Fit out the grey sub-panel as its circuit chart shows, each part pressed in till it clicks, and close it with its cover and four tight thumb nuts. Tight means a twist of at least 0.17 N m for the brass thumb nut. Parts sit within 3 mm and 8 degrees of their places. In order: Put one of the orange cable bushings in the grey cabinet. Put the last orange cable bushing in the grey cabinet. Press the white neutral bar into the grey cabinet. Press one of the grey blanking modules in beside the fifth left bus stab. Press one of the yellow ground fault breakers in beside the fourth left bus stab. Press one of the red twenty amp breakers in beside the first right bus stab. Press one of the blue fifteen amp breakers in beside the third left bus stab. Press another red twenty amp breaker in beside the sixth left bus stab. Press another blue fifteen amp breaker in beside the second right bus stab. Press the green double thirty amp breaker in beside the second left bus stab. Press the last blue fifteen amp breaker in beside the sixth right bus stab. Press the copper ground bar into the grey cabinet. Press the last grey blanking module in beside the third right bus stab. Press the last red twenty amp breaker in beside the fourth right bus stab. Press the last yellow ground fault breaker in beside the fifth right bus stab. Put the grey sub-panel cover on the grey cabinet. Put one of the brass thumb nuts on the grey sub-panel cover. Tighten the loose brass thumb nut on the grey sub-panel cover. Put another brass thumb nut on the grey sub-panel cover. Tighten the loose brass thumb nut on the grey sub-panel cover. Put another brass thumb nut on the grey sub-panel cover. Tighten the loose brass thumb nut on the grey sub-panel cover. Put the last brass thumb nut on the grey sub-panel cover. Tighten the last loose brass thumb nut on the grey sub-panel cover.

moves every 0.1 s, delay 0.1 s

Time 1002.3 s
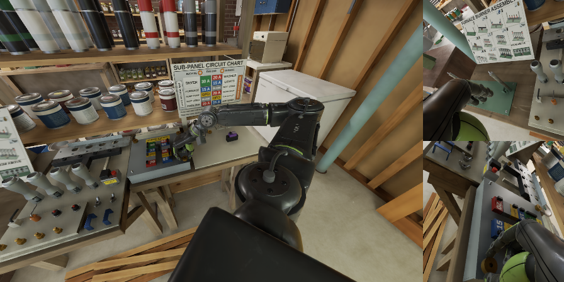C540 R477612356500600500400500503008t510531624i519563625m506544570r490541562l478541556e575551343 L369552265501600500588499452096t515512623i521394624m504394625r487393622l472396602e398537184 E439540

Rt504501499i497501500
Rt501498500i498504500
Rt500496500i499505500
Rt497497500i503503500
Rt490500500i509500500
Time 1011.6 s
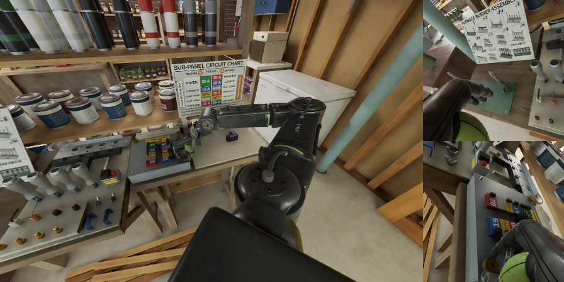C540 R477612356500600499402500521008t515531624i515564625m507544567r490540559l479540553e576551343 L369552265501600500588499452096t515512623i521394624m504394625r487393622l472396602e398537184 E439540

R502499502501518500500t504530487
R502499502500514500500m500501498r500501499l500501499
R502499502500509500500
hold
R502499502501502499500t506530487i504469486r499502499
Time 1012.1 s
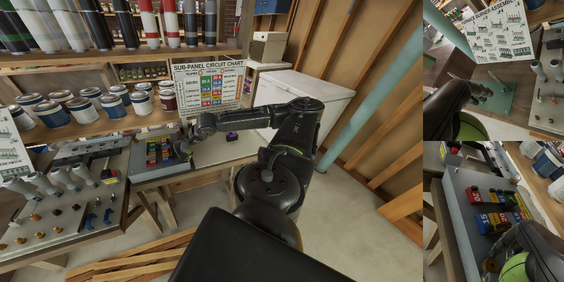C540 R477612356499600499412500547008t513531624i517563625m507545563r490541557l478541551e575551343 L369552265501600500588499452096t515512623i521394624m504394625r487393622l472396602e398537184 E439540

hold
hold
R502499500500506500500
R502499500500513500500
R502500500500519499500t505529488i505470487
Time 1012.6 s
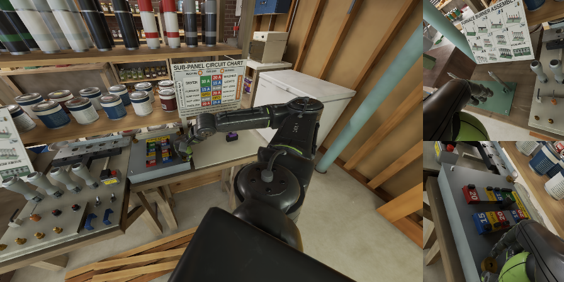C540 R477612356500600500414500551008t514531624i516563625m507545563r490543556l478541551e574551343 L369552265501600500588499452096t515512623i521394624m504394625r487393622l472396602e398537184 E439540

R502499500500523499500
R502499499500525500500
R502500499501525500500t509528489i504471487
R502500500500521499500
R502499500500516499500
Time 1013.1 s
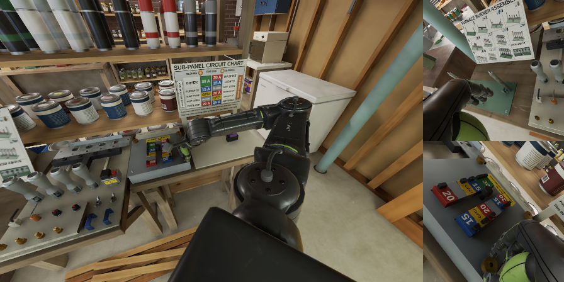C540 R477612356499600500442499581008t511531624i517563625m507545563r490543556l478541551e568553347 L369552265501600500588499452096t515512623i521394624m504394625r487393622l472396602e398537184 E439540

R502499499500509499500
Rt510528489i504473488
hold
Rt510528489
Ri502472487
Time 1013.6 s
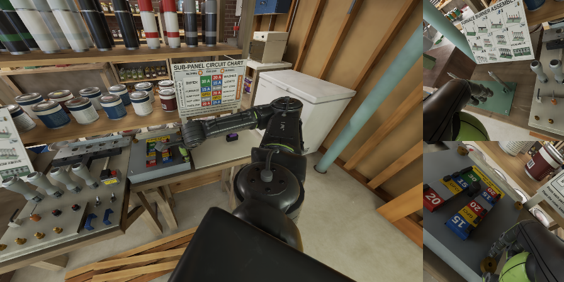C540 R477612356500600500454500589008t513531624i519563626m507545563r490543556l478541551e565553349 L369552265501600500588499452096t515512623i521394624m504394625r487393622l472396602e398537184 E439540

Rt509528488i501471487
R500500498500504500500
R501499499500509500500t510529488i504472488
R501499499500515500500
R501499498500521500500
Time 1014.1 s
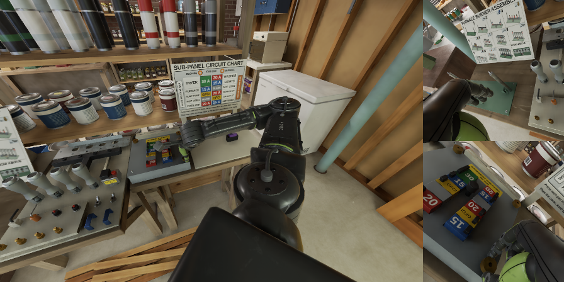C540 R477612356500600500460500592008t513531624i517563625m507545563r490543556l478541551e563554350 L369552265501600500588499452096t515512623i521394624m504394625r487393622l472396602e398537184 E439540

R501499498500525499500
R501499498500526499500t512529488e471503511
R501499498500523500500
R498499498500518501500i505474489
R496499498500512500500
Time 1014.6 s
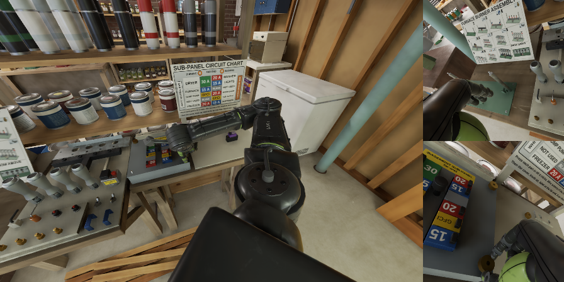C540 R478613356500600500501500600007t515532624i515562625m507545563r490543556l478541551e550556354 L369552265500600500588499452096t515512623i521394624m504394625r487393622l472396602e398537184 E439540

R496498499t510526489i505475489
R494498500
Rt508524490i504477490
hold
R498499499500500500500t502523491i503475489
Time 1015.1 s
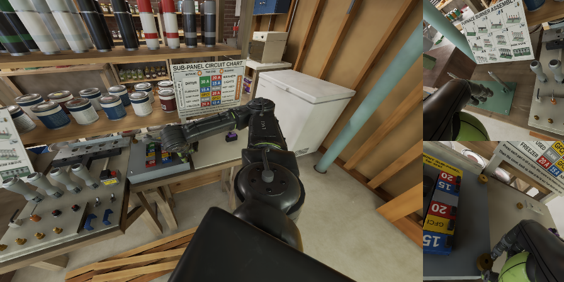C540 R478613356501600500513500599005t516533623i518561625m507545563r490543556l478541551e546557356 L369552265500600500588499452096t515512623i521394624m504394625r487393622l472396602e397537184 E439540

hold
hold
Rt505524490i505476489
hold
Rt504516494i503482493
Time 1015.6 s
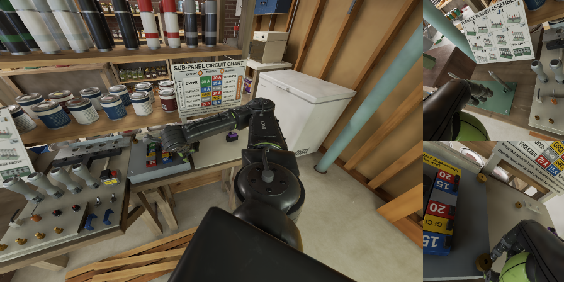C540 R480613356502600500514499599001t513536623i516558624m507545563r490543556l478541551e547557355 L369552265501600500588499452096t515512623i521394624m504394625r487393622l472396602e398537184 E439540

Rt503497501i500498499
R494498496t502487504i499505501
Rt503486504i499507501
Rt504485503i499508500m500500501
Rt505487502i500508500m500500502r500498503l501498503
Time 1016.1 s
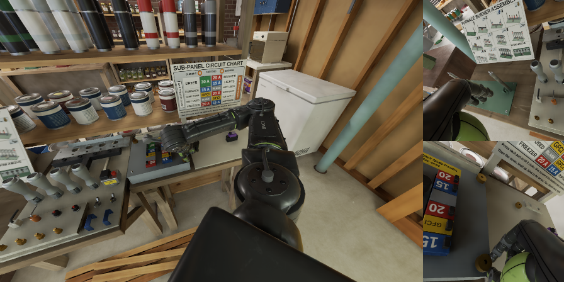C540 R479613356502600500514499599002t510536622i516560625m507545563r490543556l478541551e547557355 L369552264501600500588499452096t515512623i521394624m504394625r487393622l472396602e398537184 E439540

Ri500507500m500499507r500498506l501498505
Rt502496501i500506501r500499504l500499504
R500499499500496501500t500500501i499506501m499500506r500500502l500500502
R497499499500485502500m499500505r500500502l500500502
R495499500500473501500t500501500m500500502
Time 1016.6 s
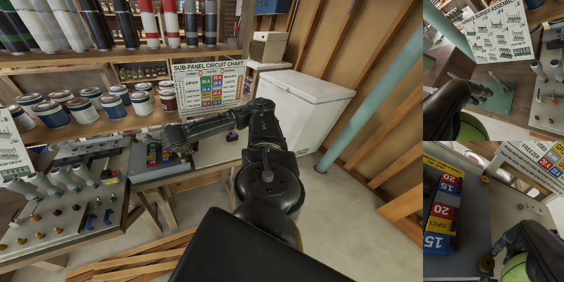C540 R478613356501600500511500599018t515524624i515570625m507544570r490541561l478540556e548557355 L369552265501600500588499452096t515512623i521394624m504394625r487393622l472396602e398537184 E439540

R497499500500460500500i500501501m500500502r500500502
R499499499500451500500i500499501m500500502r500500502l500500502
R500499498500450501500r500500502
R500499498499453501500i501497500r500500502
R500499499500459501500l501500501
